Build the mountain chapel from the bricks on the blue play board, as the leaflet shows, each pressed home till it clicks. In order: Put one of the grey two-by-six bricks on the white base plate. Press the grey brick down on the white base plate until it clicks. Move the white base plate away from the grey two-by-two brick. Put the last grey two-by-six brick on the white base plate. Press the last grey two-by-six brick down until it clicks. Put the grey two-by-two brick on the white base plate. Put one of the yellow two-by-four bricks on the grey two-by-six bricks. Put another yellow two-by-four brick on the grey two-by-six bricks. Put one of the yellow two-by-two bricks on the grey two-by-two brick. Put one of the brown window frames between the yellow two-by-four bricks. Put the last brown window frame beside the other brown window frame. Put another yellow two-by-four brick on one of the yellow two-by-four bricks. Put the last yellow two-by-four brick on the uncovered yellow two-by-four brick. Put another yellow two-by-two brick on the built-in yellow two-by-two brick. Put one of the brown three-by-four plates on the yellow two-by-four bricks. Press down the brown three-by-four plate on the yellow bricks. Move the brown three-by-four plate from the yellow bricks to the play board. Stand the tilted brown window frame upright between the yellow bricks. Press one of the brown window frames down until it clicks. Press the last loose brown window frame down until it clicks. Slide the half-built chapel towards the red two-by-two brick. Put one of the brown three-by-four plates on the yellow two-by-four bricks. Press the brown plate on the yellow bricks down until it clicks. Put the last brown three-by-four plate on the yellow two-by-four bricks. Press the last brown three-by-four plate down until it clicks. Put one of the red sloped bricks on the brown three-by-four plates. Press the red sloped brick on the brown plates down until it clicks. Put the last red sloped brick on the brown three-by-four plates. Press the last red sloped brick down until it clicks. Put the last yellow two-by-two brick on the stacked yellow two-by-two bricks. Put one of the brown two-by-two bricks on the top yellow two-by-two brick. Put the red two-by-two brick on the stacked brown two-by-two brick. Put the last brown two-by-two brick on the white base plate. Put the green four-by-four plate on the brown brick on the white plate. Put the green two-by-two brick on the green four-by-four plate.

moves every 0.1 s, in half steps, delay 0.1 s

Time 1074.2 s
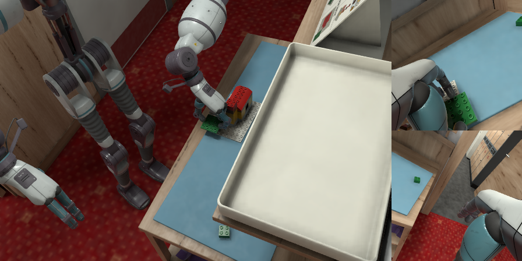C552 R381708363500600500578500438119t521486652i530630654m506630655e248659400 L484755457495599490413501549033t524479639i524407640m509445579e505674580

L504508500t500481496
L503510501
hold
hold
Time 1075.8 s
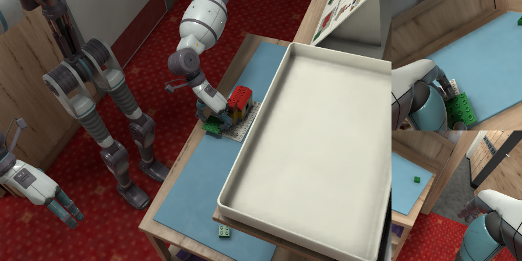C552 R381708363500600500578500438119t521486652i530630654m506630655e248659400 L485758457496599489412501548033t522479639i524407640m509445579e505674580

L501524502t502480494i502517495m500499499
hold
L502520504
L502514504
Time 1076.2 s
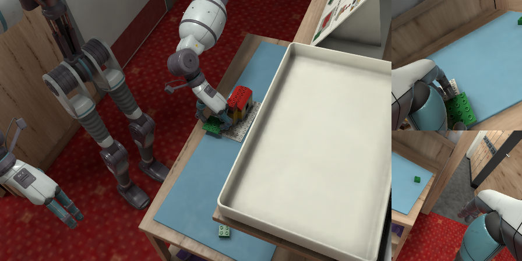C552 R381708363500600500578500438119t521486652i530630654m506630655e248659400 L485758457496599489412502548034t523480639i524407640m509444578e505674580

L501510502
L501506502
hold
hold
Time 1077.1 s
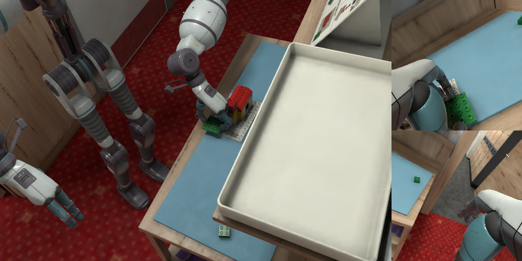C552 R381708363500600500578500438119t521486652i530630654m506630655e248659400 L485757457496599489412502548034t523479639i524407640m509444578e505674581

L501496502t499501502i499499502
L501494502t499502503i499498503
L502490499t499502503i499498503
L502478490500496500500t499504507i499497507e508490488
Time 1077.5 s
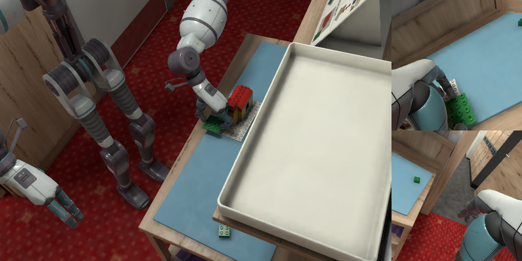C552 R381708363500600500578500438119t521486652i530630654m506630655e248659400 L485756458495599489412501548037t522481641i523405643m509444578e505674581

L501468478500494500500
L498470460503494501500i499498503m500500502
L498482453503492501500i500498500m500501506
L499490468m500500507
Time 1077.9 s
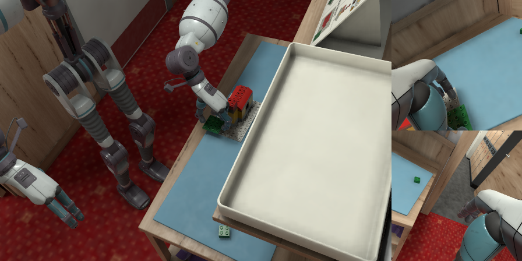C552 R381708363500600500578500438119t521486652i530630654m506630655e248659400 L485750451495599489410500544042t521485648i522402649m509444579e507673576

Li500498500m500500507
Lm500500507
Lm500501506
Lm500501505
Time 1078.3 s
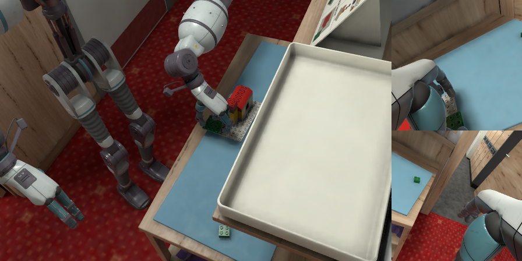C552 R381708363500600500578500438119t521486652i530630654m506630655e248659400 L485749449495599489410500543042t521485648i522400649m509445589e507674572

L499502498
L498504496
hold
hold
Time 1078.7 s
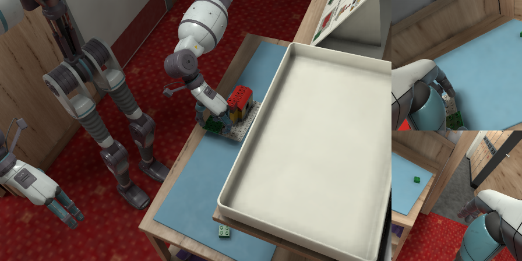C552 R381708363500600500578500438119t521486652i530630654m506630655e248659400 L485750449495599489410500543042t521485648i522400649m509445593e507675571

hold
Lt501501500i500498501
Lt501507503i499491504
Lt501517506i499484506
Lt499521505i500480504
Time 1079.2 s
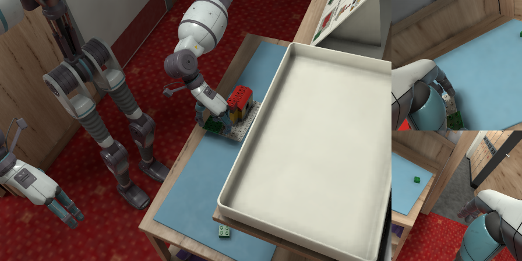C552 R381708363500600500578500438119t521486652i530630654m506630655e248659400 L485750449495599489410500543050t522489650i521393652m509445593e507675571

Lt497519501i501484501
Lt501513498i501488498
Lt501507498
Lt501503499i500497499
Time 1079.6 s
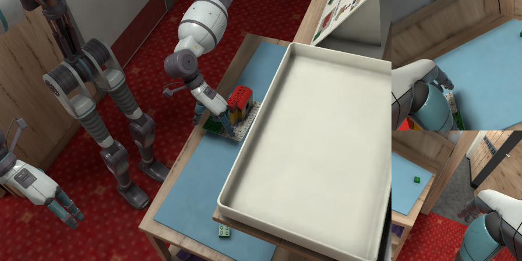C552 R381708363500600500578500438119t521486652i530630654m506630655e248659400 L485750449495599489410500543083t521512652i522372653m509445593e507675571

hold
Lt500495501i500507502
L500500485502498499500t500490502i500511502
L499498461502496499500t500488501i500512501e502506454
L498498434504492498500t500488500i500510500e500512424
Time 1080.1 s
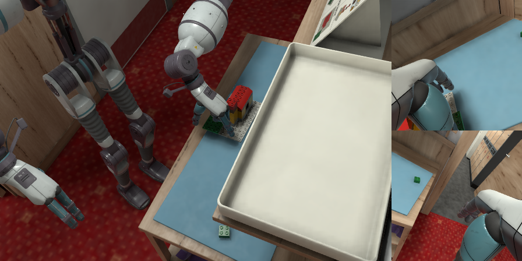C552 R381708363500600500578500438119t521486652i530630654m506630655e248659400 L485750448495599490409500542077t522509653i522377654m509445593e507675570

L499500411504490498500t500489500i500509500e493520401
L498500397506488498500t500489500i500510500e486524384
L497500390506486498500t500489500i500511500e480522376
L496502387506486498500t500489500i500511500e473518375
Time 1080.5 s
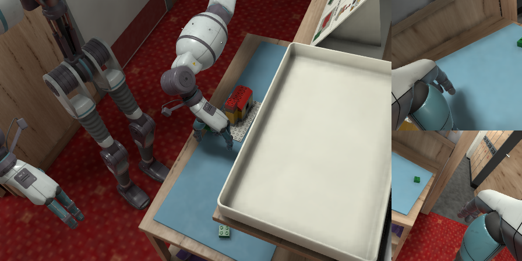C552 R381708363500600500578500438119t521486652i530630654m506630655e248658400 L485750427497600493406499534053t522492653i522392655m509445593e504680543

L496502387503486497500t500489500i500510500e467514377
L497498386502486495500t500490500i500510500e462508379
L497500386503486497500t500491500i500505500e456504380
L497502386503488497500t499498500i500505500e449500380
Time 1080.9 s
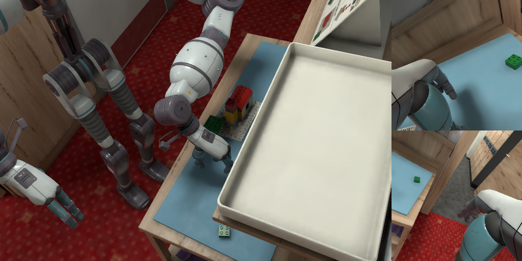C552 R381708363500600500578500438119t521486652i530630654m506630655e248658400 L485750406498600495403500525036t522481653i522404655m509445593e498682523

L497500386505488496500t499498500e444494383
L498500388502486495500t500501500i500502500e438490385
L498500392502486495500t501491499i501509499m500500498e434486389
L497504410500490496500t500499500i500501500m500500501e437486407
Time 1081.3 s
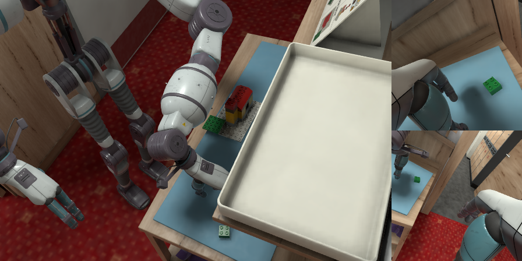C552 R381708363500600500578500438119t521486652i530630654m506630655e248658400 L484750381500600499401500516030t521477653i522408655m509445593e486681497

L499502431500492496500i500499500m500500501
L501502461t499502500
L501504487t500501500
hold
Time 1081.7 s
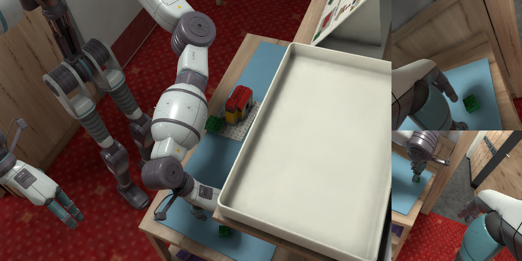C552 R381708363500600500578500438119t521486652i530630654m506630655e248658400 L483751366502600501400502509027t521475653i522409654m509445593e475678481

hold
L500500500
hold
L502502495
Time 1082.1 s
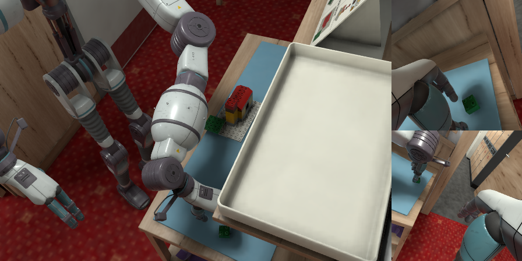C552 R382708363500600500578500438119t521486652i530630654m506630655e248659400 L484751366502600500400502510027t521475653i522409654m509445593e475678481

L513510486500498500500
L523518477
L525526472
L522532475498498501500
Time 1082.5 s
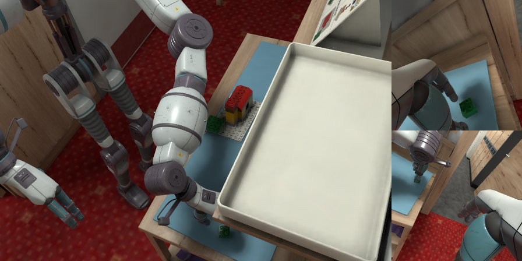C552 R381708363500600500578500438119t521486652i530630654m506630655e248659400 L486753363502600501400502509028t521475653i522409654m509445593e472678478

L513532486
L505526496
L500512500
L501504502
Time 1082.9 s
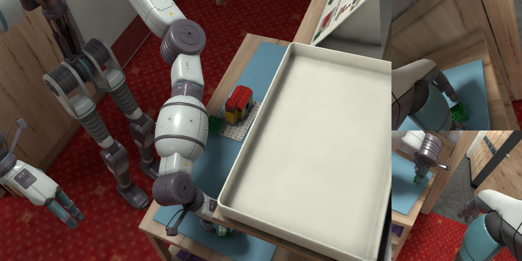C552 R381708363500600500578500438119t521486652i530630654m506630655e248659400 L489760360501600500400501508028t521475653i522409654m509445593e467679475

hold
hold
hold
hold
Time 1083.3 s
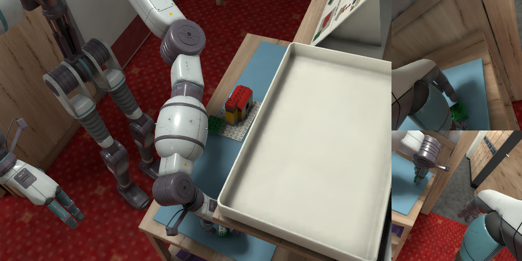C552 R381708363500600500578500438119t521486652i530630654m506630655e248659400 L489760360502600500400502508028t521475653i522409654m509445593e467679475

L500498500
L501496502
hold
hold
hold
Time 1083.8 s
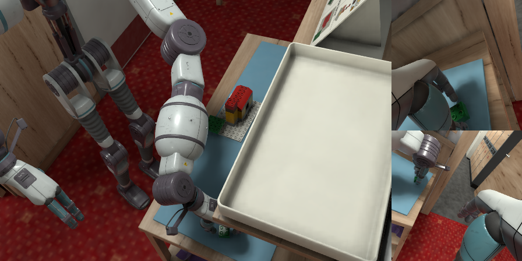C552 R381708363500600500578500438119t521486652i530630654m506630655e248659400 L489760360502600500400502508028t521475653i522409654m509445593e467679475

Lt500498500i500502500
Lt500495500i500504500
hold
Lt500496500i500504500
Lt500496500i501504500
Li501504500
